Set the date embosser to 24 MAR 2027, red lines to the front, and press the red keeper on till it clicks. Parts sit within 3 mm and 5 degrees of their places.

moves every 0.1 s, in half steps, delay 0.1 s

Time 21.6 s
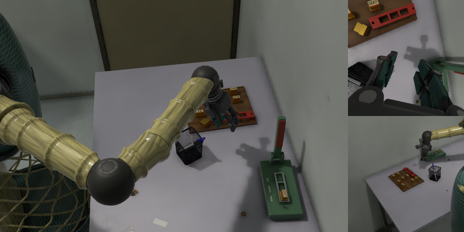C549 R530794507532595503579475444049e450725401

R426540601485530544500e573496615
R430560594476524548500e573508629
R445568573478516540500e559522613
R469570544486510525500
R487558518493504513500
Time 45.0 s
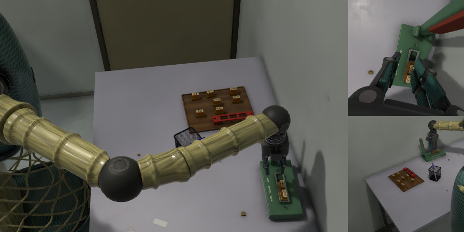C549 R566800462514599498599486495034e453731405

R423482596513534472500e473498467
R425488603516536483500e489502487
R430496609518536494500e506500508
R434502611520536501500e518502521
R439506615520536503500e527504533
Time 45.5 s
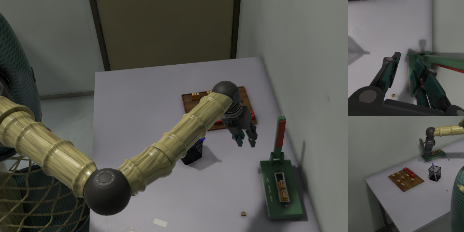C549 R546795489536593500587467462034e448730398

R445508616519534505500e536508546
R450510620519534505500e539504553
R454514621521534505500e541506559
R460518622518536509500e545514569
R466516623517536514500e551510587
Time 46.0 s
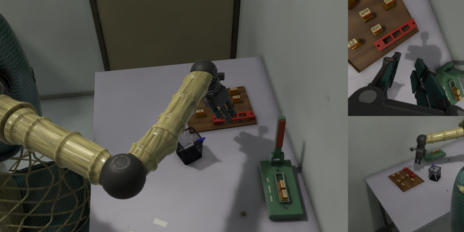C549 R531798521534594507569480430034e457731411

R470524624510534525500e553512602
R476524624502534533500
R480528623497530536500e552514634
R485532620494524534500e544524638
R494536599492514523500e531524619
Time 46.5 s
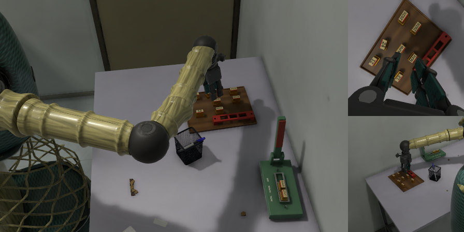C549 R524803551515599505547497412034e472734441

R501536572495506511500e518518587
R499534539499502504500e509520547
R501520513
R500510500
R500502498500500500500
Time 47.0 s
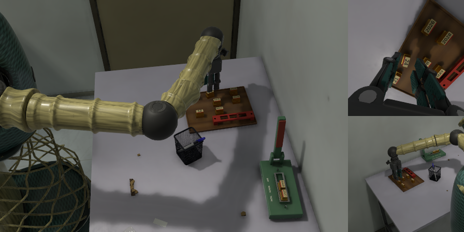C549 R523813571500600500538500407034e477739462

hold
hold
hold
hold
hold
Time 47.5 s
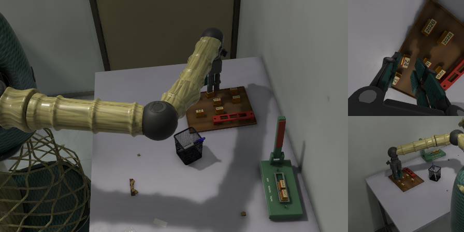C549 R523813571500600500538500407034e477740462

R500500500
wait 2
R500502500500500500491
R500512500
R500522500
R500532502
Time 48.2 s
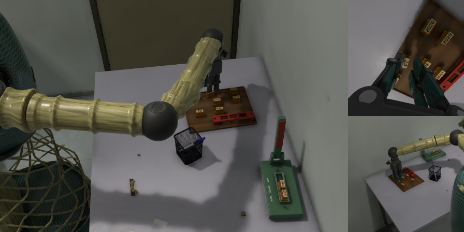C549 R523814571500600500538500407025e477740462

R500536502500498500500e501522506
R500528500
R500516500
R500506500
hold
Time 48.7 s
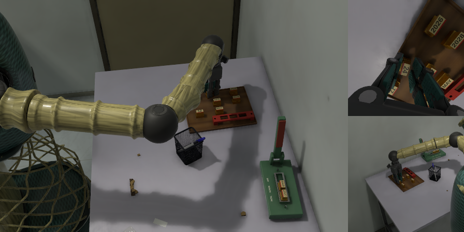C549 R523822571500600500539500408025e477744463

hold
R500500500500500500475
hold
hold
hold
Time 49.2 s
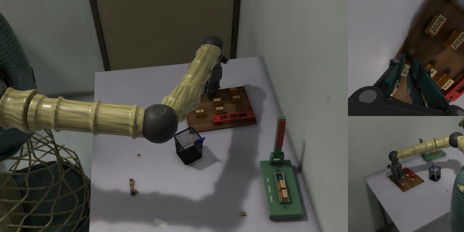C549 R524822571500600500539500408015e477744463

R498498500
R498484500
R498464500
R496440491501500496500e498474481
R491424477504496493500e494466457
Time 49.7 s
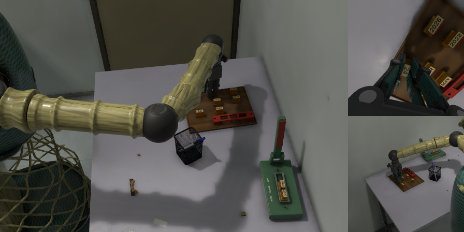C549 R523820571500600500539500408015e477742462

R482416448506490485500e485460420
R475416418508484475500e470460379
R474428397508476469500e456464360
R479442386504472468500e446476359
R488452382498468475500e440480368
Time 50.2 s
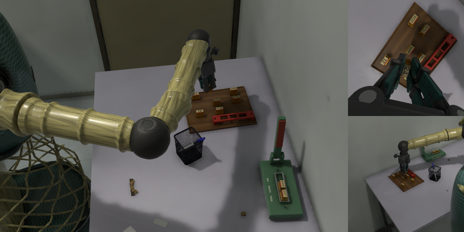C549 R518798554519598507550497413015e470732436

R495460377490466481500e437484380
R506468374484468488500e440488401
R517472372483468494500e441486413
R528482375480468497500e444492425
R540486378480468497500e450496436
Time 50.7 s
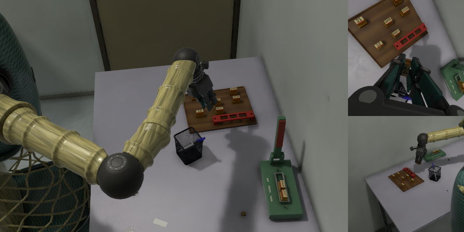C549 R518788520533594508572480434015e453728405

R555494384480468497500e457502448
R568498389480468497500e466504461
R577506397482468498500e479508476
R587512406484468500500
R595518416484468508500
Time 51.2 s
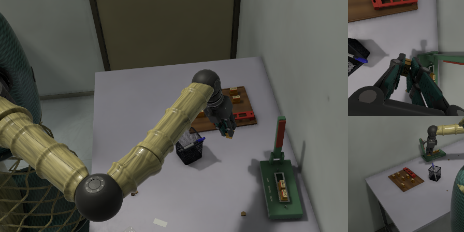C549 R534787488533594502588470464015e442728392

R599522425486468517500
R599530440489470526500e550508557
R597536450494472532500
R592546461497480528500
R585554471499486522500
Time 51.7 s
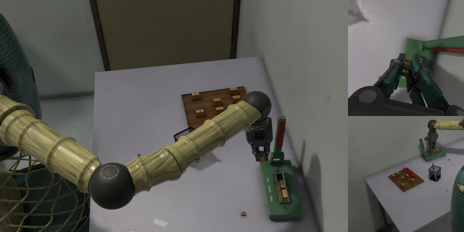C549 R561795468514599500599486494015e452729403

R566558483498490516500
R539556493498496508500e532534555
R515544499
R502524500
R501506504500500500500
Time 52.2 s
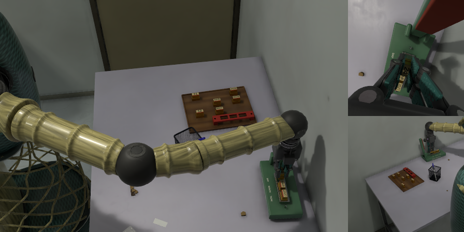C549 R575809462500600500600500502015e463736421

R499500506
hold
hold
hold
hold
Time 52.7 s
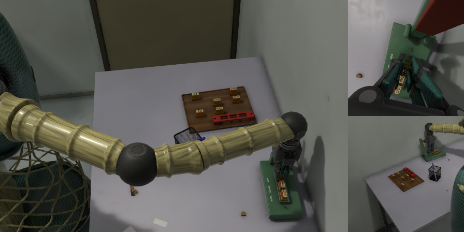C549 R576811462500600500600500502015e464736422

hold
R499496504
hold
hold
R498498501
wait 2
R500502502
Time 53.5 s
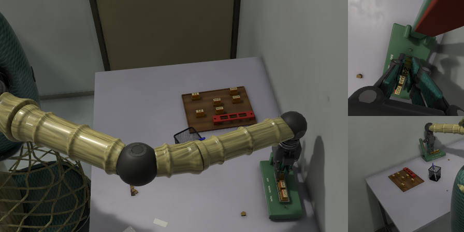C549 R576811463500600500600500502015e464736422

R500506502
R498508501
R498510501
R500510500
R500512502
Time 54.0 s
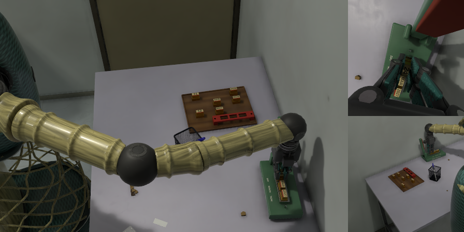C549 R575813463500600500600500502015e464737422

R498514501
R498510501
hold
hold
R498502500500500500519
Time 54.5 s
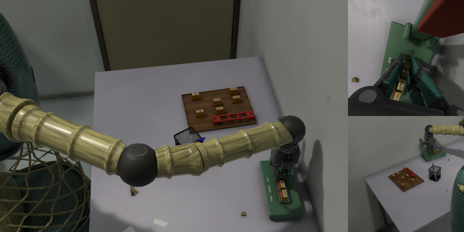C549 R576816463500600500600500502015e464738422

hold
hold
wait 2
R500498502
hold
hold
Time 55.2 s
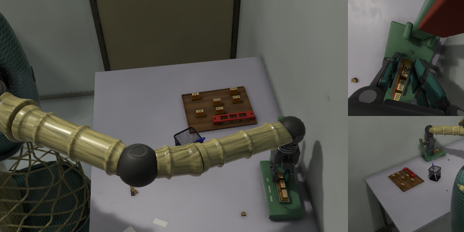C549 R576816463500600500600500502034e464738422

hold
R500484502
R496468501
R479452503499498496500
R459446507498494491504e469478443
R440448510497486481500e449478415
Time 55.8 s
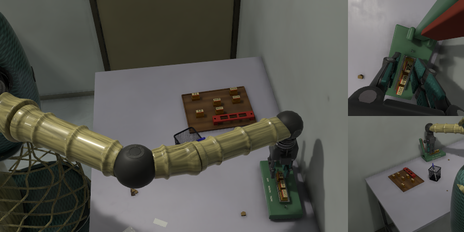C549 R573809463503600499600497503034e462735419

R426456517496476472500e430480399
R416458525494466468504e429482404
R407456537488454466500e430488415
R403458552486446474505e442494434
R404464565485442486500
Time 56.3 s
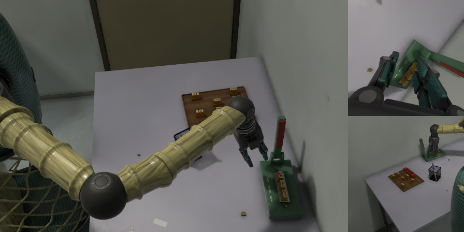C549 R550797471531595497589472535045e445730395

R415470578484442498503
R430476594485442503500
R449482609485440503500e529488532
R470490616485440503500e547494553
R491502621485442504500e559492570
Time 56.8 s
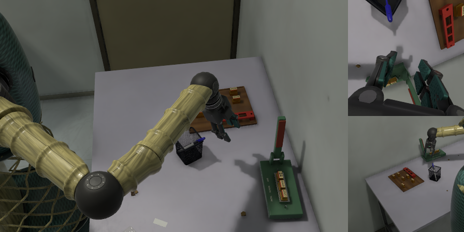C549 R531789495535594502555478581050e443726393

R509512622486442505500e565488586
R525522617487442511500e568490599
R535532611484442525500e574500619
R541550601484448533500e573510633
R541570584487460536500e564528633
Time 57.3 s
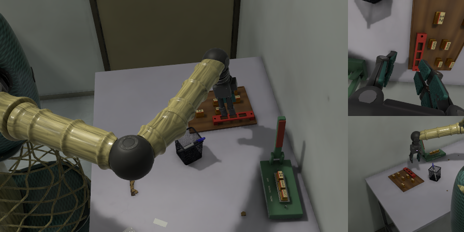C549 R536796527519598504505495600050e461725419

R535574560491472529500e547538610
R519568531496486516500e525532566
R508552510499496506500e510528527
R502526500e502514507
R500510502e500502500
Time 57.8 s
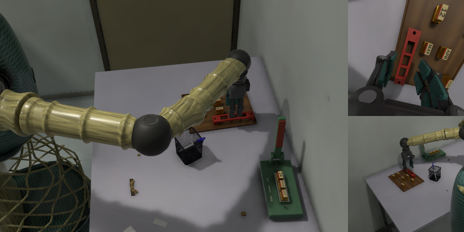C549 R543813538499600500488500599050e472733443

hold
R500498500
hold
hold
hold
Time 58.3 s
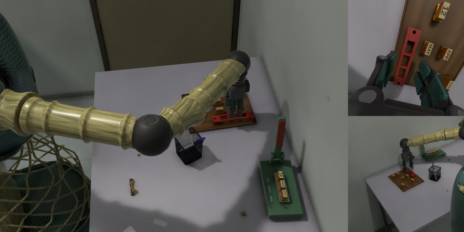C549 R543814538500600500488500599050e473733444

hold
R500500498
hold
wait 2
R498498501500500500492
hold
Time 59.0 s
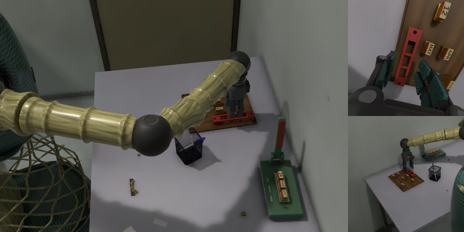C549 R543814537500600500488500599050e472733443

hold
R500500500
R500506500
R500516502500498500500
R500526502
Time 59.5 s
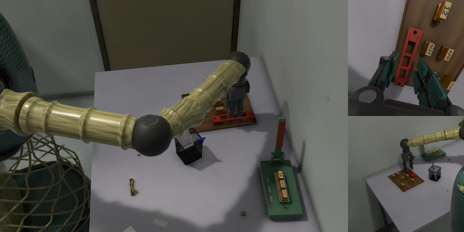C549 R543815537500600500488500599042e472733443

R500534502
R500534502e501520502
R498526500
R498514500
hold
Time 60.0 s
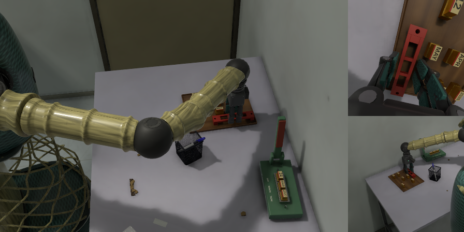C549 R543823537500600500487500599042e473737444

hold
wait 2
R500500500500500500460
R500500502500500500460
R500498502500500500460
R500498500500500500490
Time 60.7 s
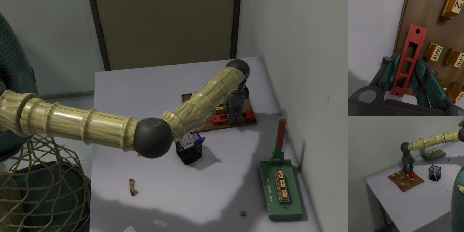C549 R543823538500600500487500599032e473737445

R498492500500500500490
R498478501500500500490
R499456498500500498500
R496434491501500496500e493472478
R493418471502506490500e483470451
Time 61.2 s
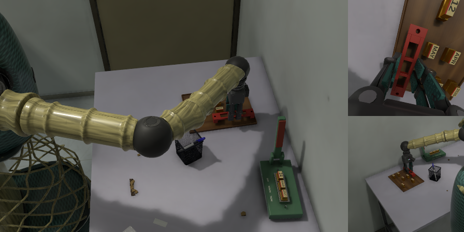C549 R543818537501600500487500599031e472734443

R491408444505518479500e466456413
R489408419510530469500e449456387
R492410407514542466500e437468378
R499416403515550471500e436478390
R506424399513552479500e442490408
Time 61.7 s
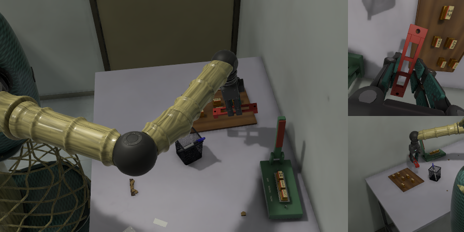C549 R541794521523597505508493599031e461724419

R515432397513552489500e448490426
R522440392513554497500e458490444
R531446390513554499500e462492454
R542452389513554499500e470496464
R551468391513554499500e478500474
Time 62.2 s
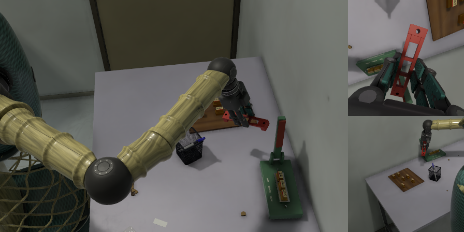C549 R546776491535594502554478581031e448722399

R563484396515554499500e487504485
R572506400514554501500e499506498
R575532411513552507500e515512516
R573558427512552517500e534516539
R565586446513552530500e552522564
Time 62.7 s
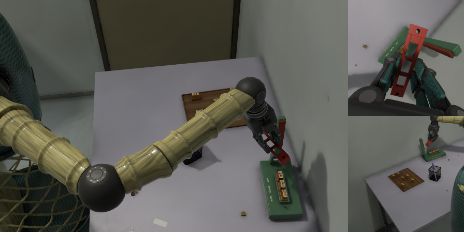C549 R561774465533594498585471545031e446723397

R550604465512544536500e561534579
R532616479506532532500e557546578
R519606490504522526500
R506582499501512515500
R501552504
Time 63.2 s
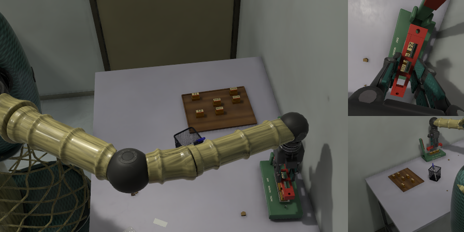C549 R576802452502600500600498503031e460733416

R498526501500500500500
R498508501
hold
hold
hold
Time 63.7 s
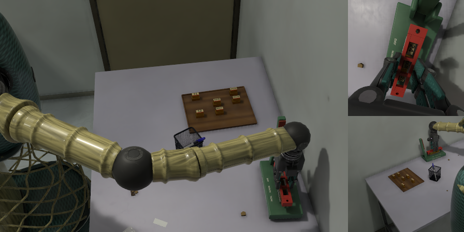C549 R576810452500600500600500501031e462735418

R500498502
hold
hold
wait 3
R497504503
R497508505500498500500
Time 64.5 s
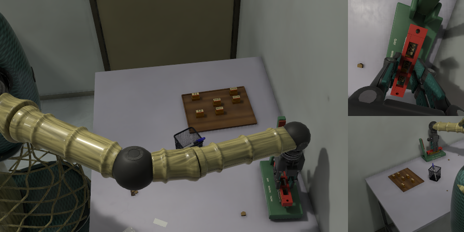C549 R576810452500600500600500501031e462735418

R499510504
R500510502
R500510500
R500510500
R500512502
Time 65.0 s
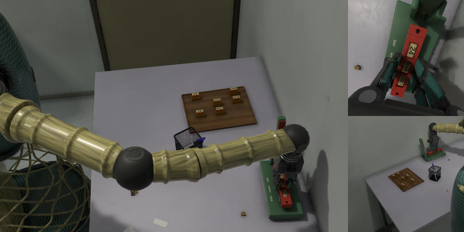C549 R576814453500600500600500502031e462737419

R498512501
R498506501
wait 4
R499498504
hold
hold
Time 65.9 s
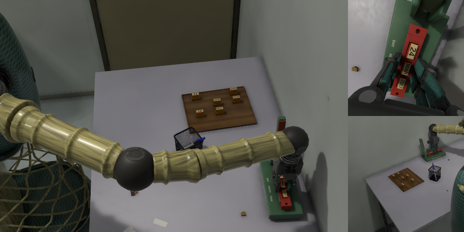C549 R576816453500600500600500502031e462737419

R497506503
R497514503e500512500
R499518504e500518502
R499522504e501512502
Re498508500
hold
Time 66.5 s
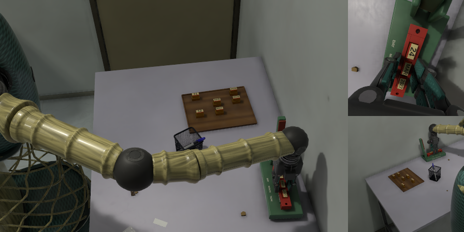C549 R576816453501600500600499502031e462739419

hold
hold
R499514504
R499508504
R499502504
R499498506
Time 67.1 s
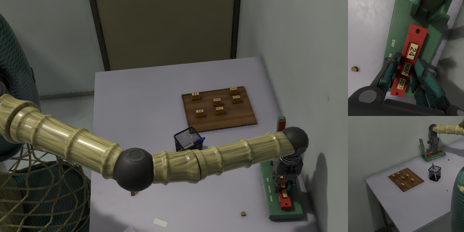C549 R576816453500600500600500502031e462739419

R499496506
R499494506
hold
hold
R499494506500500500521
hold
